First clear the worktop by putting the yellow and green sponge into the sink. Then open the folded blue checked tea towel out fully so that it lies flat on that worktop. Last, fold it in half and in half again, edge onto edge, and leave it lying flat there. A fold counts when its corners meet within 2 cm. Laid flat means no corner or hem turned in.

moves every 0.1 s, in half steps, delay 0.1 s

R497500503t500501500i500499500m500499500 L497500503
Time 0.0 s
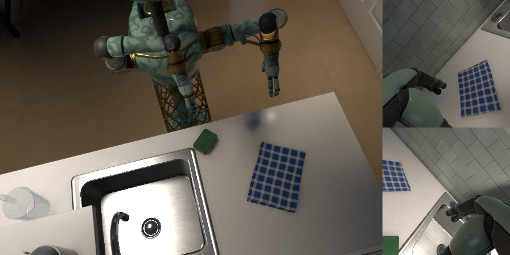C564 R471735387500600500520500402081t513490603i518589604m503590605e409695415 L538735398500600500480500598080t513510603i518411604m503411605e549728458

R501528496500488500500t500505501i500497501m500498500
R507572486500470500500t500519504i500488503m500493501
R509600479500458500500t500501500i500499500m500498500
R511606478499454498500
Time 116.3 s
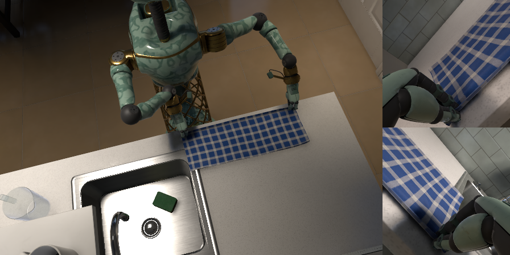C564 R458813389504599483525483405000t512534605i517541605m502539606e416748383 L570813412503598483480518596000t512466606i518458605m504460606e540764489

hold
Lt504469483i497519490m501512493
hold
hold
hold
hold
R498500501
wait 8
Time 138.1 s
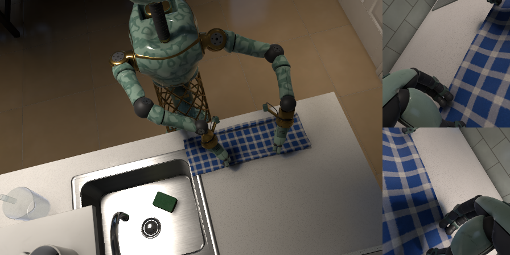C564 R496809359496600504568505427032t513517605i518561605m503561605e429744387 L548808370501600505524495597032t513483604i518439605m504438605e549759445

R548492526499452498500 L438492502498550501500
R530508511499470498500 L464508495501530502500
R509522494 L487522489
R498524486 L498524484500502500500
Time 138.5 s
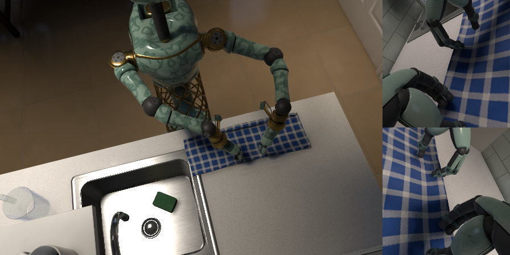C564 R505809362496600503586505449032t513517605i518561605m503561605e435750391 L538809370502600504551495586032t513483604i518439605m504438605e548760442

R497518488 L500518485
R493510498 L500510492
R491502505 L498504499
R491500506498500501500 L496500501
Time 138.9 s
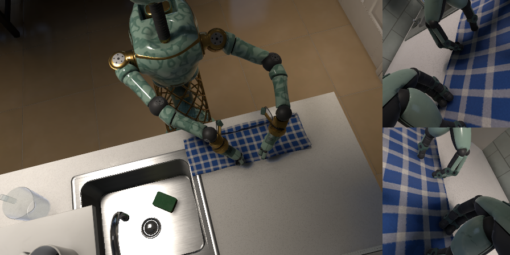C564 R506813359496600503586505449032t513517605i518561605m503561605e439755394 L539813366502600504551495586032t513483604i518439605m504438605e547762438

R491498506 L497496503
R493486506 L497484503
R491474506 L497472505e499500496
R491466513 L496466509
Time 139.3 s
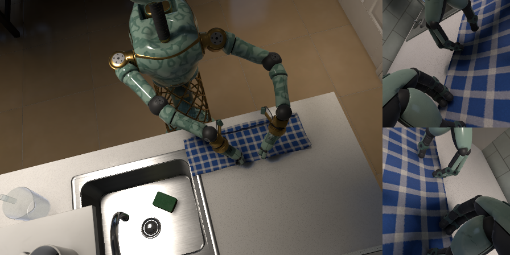C564 R506811359495600502586505449032t513517605i518561605m503561605e439755394 L539810366502600504551495586032t513483604i518439605m504438605e547762438

R490464515 L495466512
R491476513 L494478510
hold
hold
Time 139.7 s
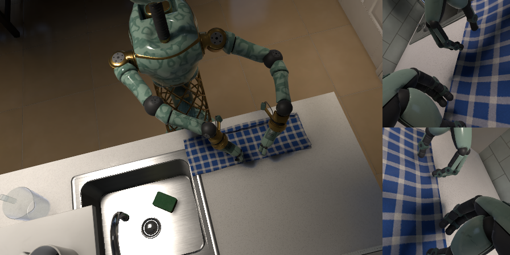C564 R505805360495600502586505449032t513517605i518561605m503562605e437750392 L539805368502600504551495586032t513483604i518439605m504438605e548760439

hold
hold
hold
hold
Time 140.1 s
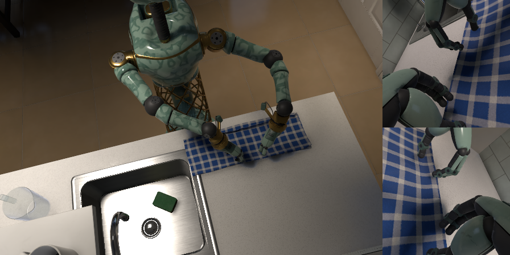C564 R506806360495600502586505449032t513517605i518561605m503562605e437750392 L539805368502600504551495586032t513483604i518439605m504438605e548760439

L495498505
hold
hold
hold
R506484540499486498500e504482501 L478486495500526500500
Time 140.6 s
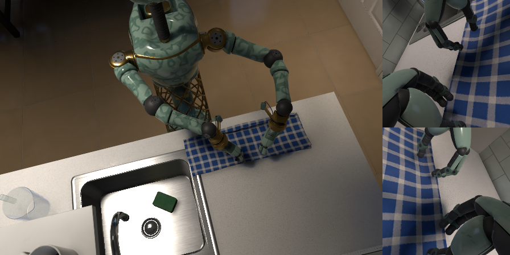C564 R506806360495600502586505449032t513517605i518561605m503562605e437750392 L539805368502600504551495586032t513483604i518439605m504438605e548760440

R520470575499474496500e504468501 L460474490499554502500
R523472587499470496500e505478505 L455472487499562502500
R523482587499470498500 L456478489498562501500
R523504585501470496500 L456498489499562502500
